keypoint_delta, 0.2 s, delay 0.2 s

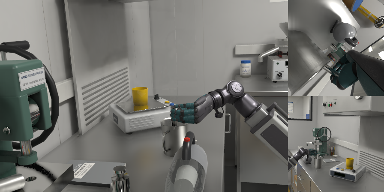R 90 309 1032, -97 7 22, -20 27 -94, 13, tips 14 33 122, 21 60 122, 4 61 123, -12 62 119, -28 58 108. Camera 1315, -1 22 98, 100 6 0

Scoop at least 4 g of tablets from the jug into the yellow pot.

R514499529487506431502498453t502520492i499490497m501496498r500496499l500501500
